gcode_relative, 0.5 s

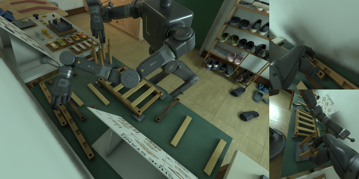R 389 -124 175, -1 1 -100, 13 99 0, 34, tips 15 22 124, 24 71 125, 6 72 125, -10 40 66, -22 39 60. L 709 208 67, 38 15 -91, -21 -95 -24, 35, tips 16 -22 125, 24 -72 126, 7 -71 125, -10 -40 66, -22 -39 59. Base. Camera 554 691 635, -31 -58 -75, -91 40 7

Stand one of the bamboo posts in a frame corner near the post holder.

T1 G91 G1 X0.7 Y0.3 Z-11.1 A0.0 B0.0 C0.0 S23.1
T1 M100 (thumb) 0.2 6.3 0.0
T1 M100 (index) 0.0 -5.1 0.2
T1 M100 (middle) 0.0 -6.7 -0.2
T2 G91 G1 X0.0 Y0.0 Z0.0 A0.0 B0.0 C0.0 S34.9
